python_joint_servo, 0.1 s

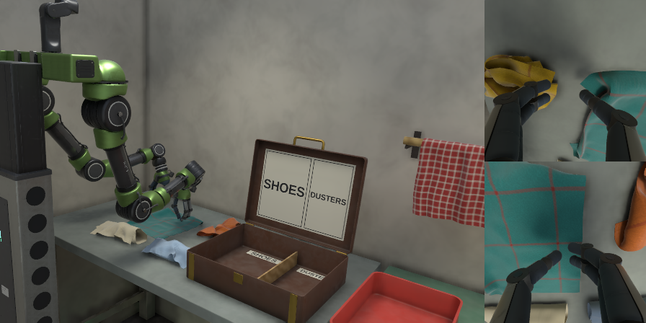R joints -1 12 97 41 -103 103, 534 -139 841, 0 0 -100, 0 -100 0, 10, tips 0 -14 145, 12 13 147, -12 13 147. L joints -9 30 73 27 -97 103, 639 118 845, 0 22 -97, 0 -97 -22, 44, tips 0 31 146, 12 -30 147, -12 -30 147. Torso joints 608. Base. Camera -783 -1378 1532, 80 56 -23, 58 -81 5
right.servo_j([-0.024, 0.209, 1.689, 0.722, -1.800, 1.800])
right.gripper.move(0.010)
right.move_thumb(0.000, -0.014, 0.145)
right.move_index(0.012, 0.013, 0.147)
right.move_middle(-0.012, 0.013, 0.147)
left.servo_j([-0.150, 0.519, 1.267, 0.470, -1.689, 1.801])
left.gripper.move(0.044)
left.move_thumb(0.000, 0.031, 0.146)
left.move_index(0.012, -0.030, 0.147)
left.move_middle(-0.012, -0.030, 0.147)
torso.move(0.608)
base.move(0.000, 0.000, 0.000)

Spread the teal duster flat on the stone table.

right.servo_j([-0.024, 0.204, 1.668, 0.718, -1.780, 1.782])
right.move_middle(-0.012, 0.014, 0.147)
left.servo_j([-0.164, 0.526, 1.231, 0.445, -1.665, 1.800])
left.gripper.move(0.025)
left.move_thumb(0.000, 0.023, 0.145)
left.move_index(0.012, -0.022, 0.147)
left.move_middle(-0.012, -0.024, 0.147)
